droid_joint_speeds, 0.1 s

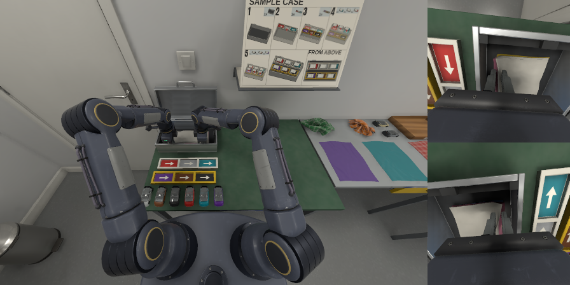R joints -22 69 11 62 -33 62 -45, 560 62 39, 3 0 -100, -100 -1 -3, 12. L joints 6 48 3 82 -29 50 -75, 559 244 40, 3 0 -100, 100 1 3, 12. Torso joints 499. Base. Head 0 52. Camera 49 1 705, 61 0 -79, 0 -100 0

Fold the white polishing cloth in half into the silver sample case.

[-0.01, -0.04, 0.01, 0.01, 0.01, 0.03, 0.00, 0.89, -0.01, -0.04, 0.01, 0.00, 0.01, 0.04, 0.00, 0.89, 0.001, 0.000, 0.000, 0.00, 0.00, 0.00]
